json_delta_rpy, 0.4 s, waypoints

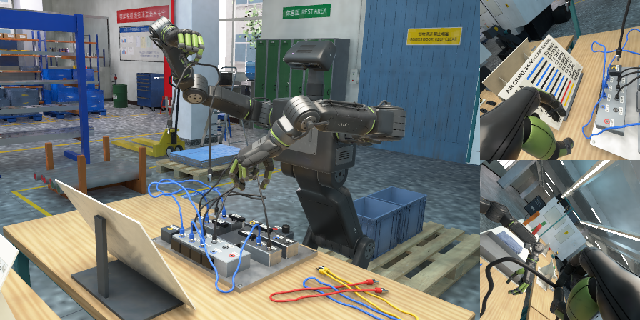R 551 -34 593, 21 57 -79, -5 82 57, 0, tips 17 34 107, 19 49 108, 6 45 63, -10 43 56, -22 42 51. L 593 251 309, -17 -16 -97, -69 72 0, 35, tips 15 -22 124, 23 -72 125, 7 -72 125, -10 -40 66, -22 -39 60. Base. Camera 1345 978 612, -68 -70 -23, -72 69 3

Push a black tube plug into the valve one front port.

{"right": {"position": {"x": 13.6, "y": 70.9, "z": -19.7}, "rotation": {"roll": 0.3, "pitch": -0.5, "yaw": -3.3}, "thumb": {"thumb_x": 1.2, "thumb_y": 6.6, "thumb_z": -3.9}, "index": {"index_x": 2.0, "index_y": -7.2, "index_z": -4.9}, "middle": {"middle_x": -0.1, "middle_y": -0.2, "middle_z": 0.2}, "ring": {"ring_x": -0.5, "ring_y": -0.4, "ring_z": 0.0}, "little": {"little_x": 0.6, "little_y": -0.8, "little_z": 0.3}}, "left": {"position": {"x": -12.1, "y": -62.9, "z": -23.0}, "rotation": {"roll": -0.6, "pitch": 0.5, "yaw": -4.1}, "thumb": {"thumb_x": 0.2, "thumb_y": 0.6, "thumb_z": 0.8}, "index": {"index_x": -0.2, "index_y": 0.2, "index_z": 0.0}, "middle": {"middle_x": 0.0, "middle_y": 0.1, "middle_z": 0.0}, "ring": {"ring_x": 0.0, "ring_y": 0.0, "ring_z": -0.2}, "little": {"little_x": 1.0, "little_y": 0.2, "little_z": -0.8}}, "base": {"forward": 0.0, "left": 0.1, "turn_left": 0.0}}
